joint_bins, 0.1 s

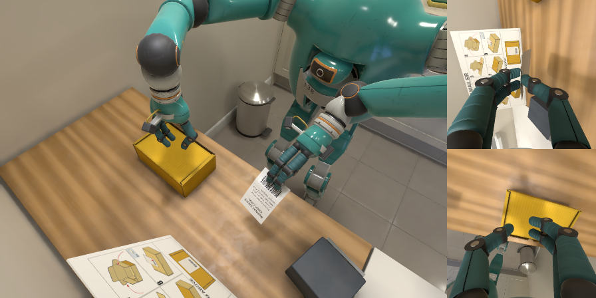R joints 108 51 -68 66 -88 97 -67, 621 -186 181, 3 1 -100, 29 -96 0, 24, tips 0 -22 146, 12 20 147, -12 19 147. L joints 131 59 -110 127 -141 60 -72, 555 69 181, 77 -18 -61, -60 13 -79, 0, tips 0 7 144, 12 -7 146, -12 -7 146. Torso joints 427. Base. Camera 838 143 655, -47 -38 -80, -64 77 1

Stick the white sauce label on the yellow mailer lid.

128 128 128 128 128 128 128 50 128 128 128 128 128 128 128 128 128 128 128 128 128 128 128 128 0 128 128 128 128 128 128 128 128 128 128 129 120 128
